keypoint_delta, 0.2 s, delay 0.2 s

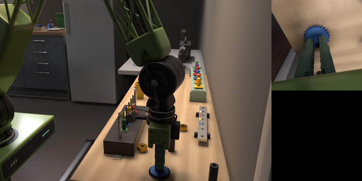R 60 408 561, 0 100 0, 19 0 98, 13. Base. Camera 426, 0 33 94, 100 0 0

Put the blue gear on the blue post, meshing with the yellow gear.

R498488504503500512498500488 B500500500
